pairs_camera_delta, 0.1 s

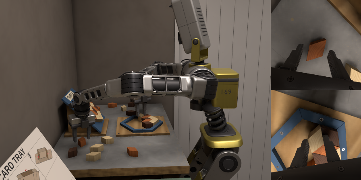R 32 134 1561, 2 97 22, 85 -14 51, 32. L -248 221 1281, -9 91 40, 86 -13 49, 54. Base. Camera 538, -2 -97 -23

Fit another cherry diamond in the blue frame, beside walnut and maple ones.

R: grip=+10 | L: position x=+0 y=-1 z=+0 rotation rx=+0.0 ry=-0.5 rz=-0.1 grip=-25
